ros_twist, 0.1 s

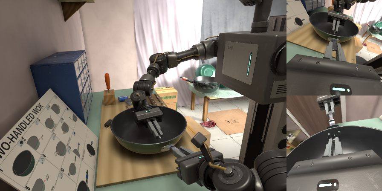R 560 178 90, -20 93 -32, 98 21 0, 7. L 530 323 118, 19 -94 -29, -98 -20 1, 13. Base. Camera 695 733 475, -14 -92 -36, -98 17 -5

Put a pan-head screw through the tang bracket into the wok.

right_twist: {linear: {x: 0.000, y: 0.000, z: 0.000}, angular: {x: 0.00, y: 0.00, z: 0.00}}
right_gripper: {position: 0.000}
left_twist: {linear: {x: 0.013, y: -0.052, z: -0.011}, angular: {x: 0.00, y: 0.00, z: 0.00}}
left_gripper: {position: 0.000}
cmd_vel: {linear: {x: 0.000, y: 0.000}, angular: {z: 0.00}}
